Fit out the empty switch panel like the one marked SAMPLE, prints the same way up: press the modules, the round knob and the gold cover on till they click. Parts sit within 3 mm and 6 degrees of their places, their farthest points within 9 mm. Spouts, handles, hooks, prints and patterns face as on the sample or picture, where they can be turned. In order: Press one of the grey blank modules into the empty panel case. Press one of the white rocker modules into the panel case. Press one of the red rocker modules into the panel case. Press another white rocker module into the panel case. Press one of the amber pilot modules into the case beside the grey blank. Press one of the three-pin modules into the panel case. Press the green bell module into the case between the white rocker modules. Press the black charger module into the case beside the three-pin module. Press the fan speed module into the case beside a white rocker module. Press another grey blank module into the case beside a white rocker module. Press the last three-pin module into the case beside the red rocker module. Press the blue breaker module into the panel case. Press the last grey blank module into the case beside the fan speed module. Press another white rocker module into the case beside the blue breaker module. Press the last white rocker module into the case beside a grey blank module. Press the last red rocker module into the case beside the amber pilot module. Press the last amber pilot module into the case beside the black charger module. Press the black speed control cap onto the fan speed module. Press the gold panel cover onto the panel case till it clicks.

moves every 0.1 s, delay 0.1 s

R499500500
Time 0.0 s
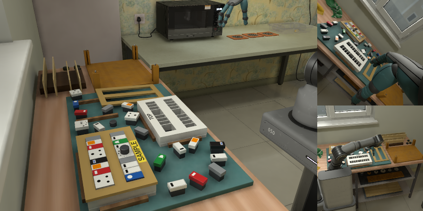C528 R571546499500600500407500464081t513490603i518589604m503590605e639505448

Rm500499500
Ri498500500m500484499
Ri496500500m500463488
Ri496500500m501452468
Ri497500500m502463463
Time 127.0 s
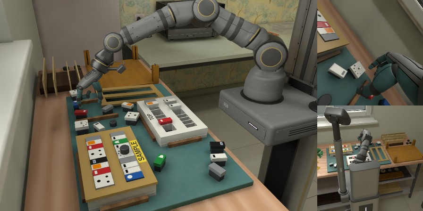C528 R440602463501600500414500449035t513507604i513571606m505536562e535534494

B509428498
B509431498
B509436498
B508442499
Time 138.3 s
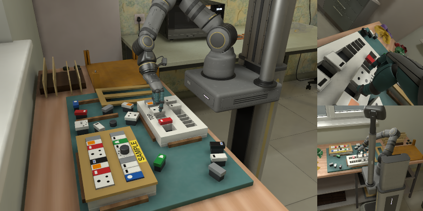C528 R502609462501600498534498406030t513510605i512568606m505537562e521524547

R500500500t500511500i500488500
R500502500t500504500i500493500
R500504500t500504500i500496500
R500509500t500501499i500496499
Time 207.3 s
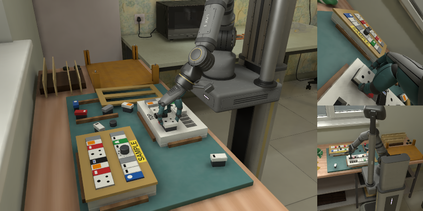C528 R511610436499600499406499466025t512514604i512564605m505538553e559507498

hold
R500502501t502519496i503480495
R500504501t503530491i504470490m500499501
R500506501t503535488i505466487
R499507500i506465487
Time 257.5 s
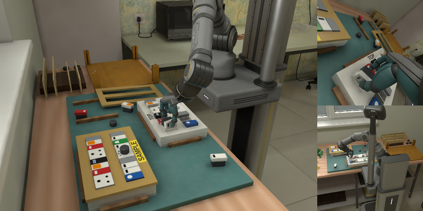C528 R511610436500600500441500580018t513518605i513560605m506538553e543524483

Rt500498500i500501500
Rt500498500i500502500
Rt500498500i500503500
Rt500492500i500508500m500499503
Rt500490500i500510500m500499506
Rm500499506
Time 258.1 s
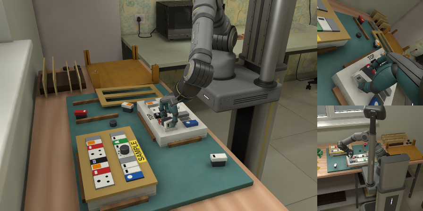C528 R511610436500600500441500580026t513513605i513566606m506537554e543524483

Rm500500505
Rm499500504
hold
hold
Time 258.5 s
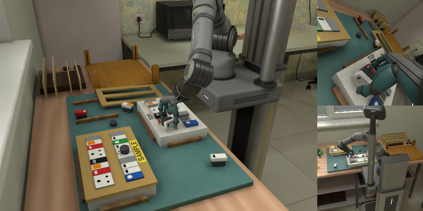C528 R511610436500600500441500580035t513507605i513572605m505536561e543524483

Rm500500501
R500497501
R500492501
R500488501501498499500
R499485501502495497500
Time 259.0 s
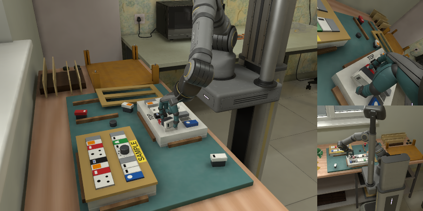C528 R511609436500600500440500580035t513506604i513572605m505536562e543523484

R498487500504490495500
R498491500506485493500
R498494499508481492500
R498496499509479491500
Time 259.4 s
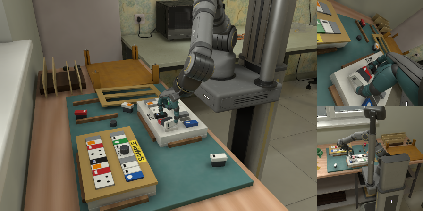C528 R511605436505600505432500573035t513506604i513572605m505536562e543522485

R499497499510478491500
R499497498510478491500e495504500
R500498498511478492500
R500498497511478493500
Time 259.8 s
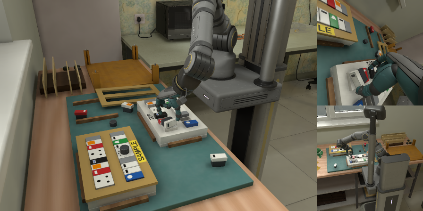C528 R511604436512598518416500555035t513506604i513572605m505536562e542523485

R501498497512478494500
R501499496512478495500
R501500497513478496500
R501500497513478497500
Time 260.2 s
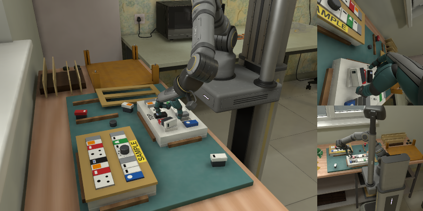C528 R511603435512593534405500533035t513506604i513572605m505536562e542525483

R502500497513478497500
R502500496513478498500
R503500496513478498500
R502501496514478500500
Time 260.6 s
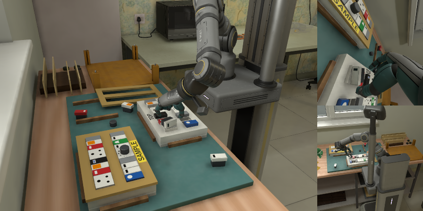C528 R512603434504587549400500508035t513506604i513572605m505536562e543526481

R502501497514478500500
R503501497514478501500
R503502498513478502500
R503502498513478503500
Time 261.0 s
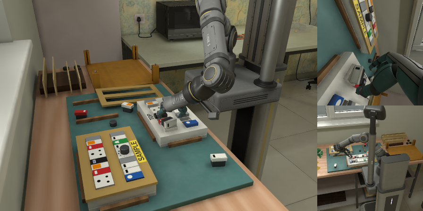C528 R512604433490578562401500484035t513506604i513572605m505536562e546527480

R502503499513478504500
R502503499513478505500
R502504499512477505500
R502503500512478506500e505497500
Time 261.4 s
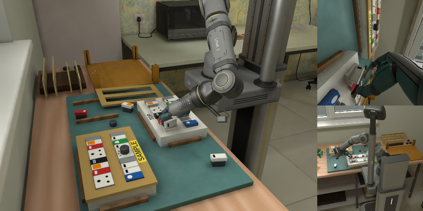C528 R513604433471568567408500460035t513506604i513572605m505536562e548526479

R503505500510480506500
R502509501508483505500
R501513501506488504500
R500515501
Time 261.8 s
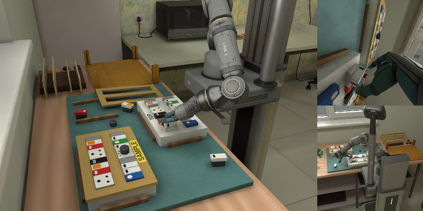C528 R513607433451557566420500440035t513506604i513572605m505536562e549526478

R500513501
hold
hold
R499501501
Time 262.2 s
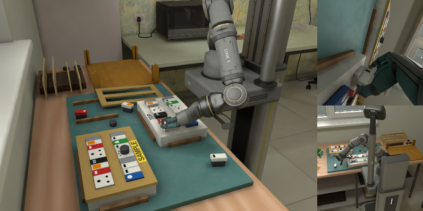C528 R513610433449556565421500438035t513506604i513572605m505536562e550528477

hold
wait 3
Rt500505500i500496500
hold
Ri500496500
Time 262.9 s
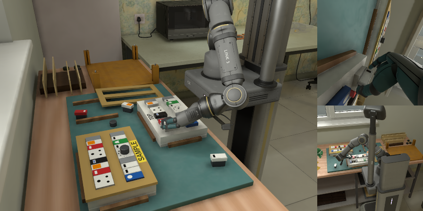C528 R513610433449556565421500438031t513509605i513569606m505536562e550528477

Rt500504500i500495500
Rt500504500i500495500
Ri500495500
Rt499500500i500499500
Rt500506499i501494499m500500499
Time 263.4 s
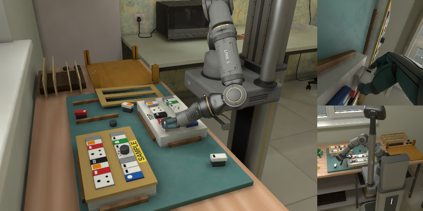C528 R513610433449556565421500438026t513512605i513565606m505536562e550528477

Rt500512498i501488498m500500497
Rt501515497i501485497
R499497501499500499500t501514498m500500497
R499494501t501516498i501484497m500500497
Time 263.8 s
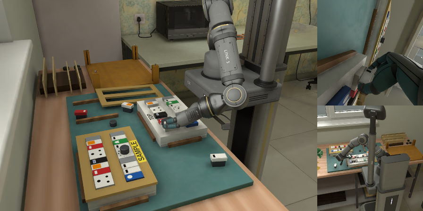C528 R513610433449556565421500438024t513514604i513564605m505536560e550528477

R499489501495500496500
R499485500491501493500m500500497
R499482497486501490500
R498483492483502488500
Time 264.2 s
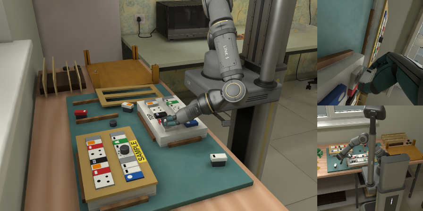C528 R513607433452562562421500439024t513514605i512564605m505536556e549523481

R498486487482502486500m500500498
R497490483481502485500
R497493481480502485500
R497496481479502485500m500501498
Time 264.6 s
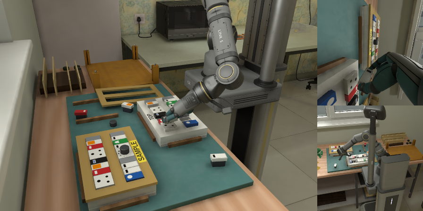C528 R513604428464579549420500440024t513514605i512564605m505536554e547518487

R497497480479502486500
R497498481479502486500
R497499480479502486500
R497499481479502486500
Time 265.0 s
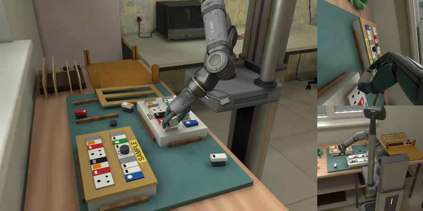C528 R513603421479593530418500442025t513514605i512564605m505537553e545516491

R497500481479502486500
R497499481479502486500e489499511
R497501481479502486500
R497503482479502486500
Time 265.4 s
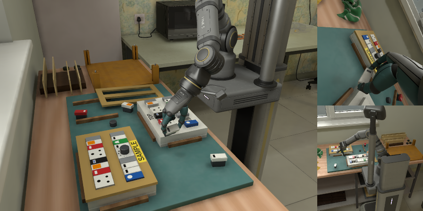C528 R513603413495600508417500444025t513514605i512564605m505537553e542516494

R497507484479502486500
R497511487478502487500
R497516490478502487500
R497519494478502488500t500515497
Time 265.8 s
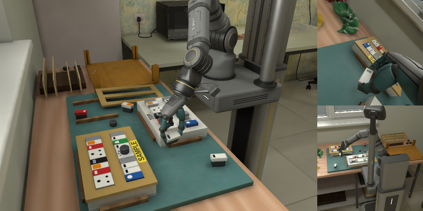C528 R512607407511598482415500447025t513514605i512564605m505537553e539516495

R499522499480501488500e490506500
R500524504482501488500
R500521505484501489500
R499515502487501492500
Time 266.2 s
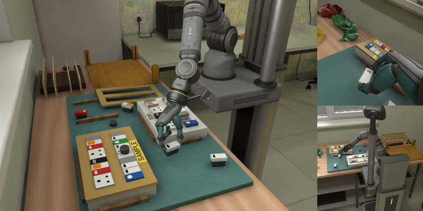C528 R512613406522591465415500448025t512514605i512564605m505537553e533520496

R499507500491501495500
R500503499
hold
hold
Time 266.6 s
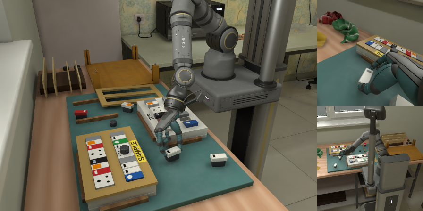C528 R513616406526586456414500449025t512514605i512564605m505537553e526524499

hold
hold
R499500501e497502501
R500502500501500501500e496504500
R500504500502500502500e496505499
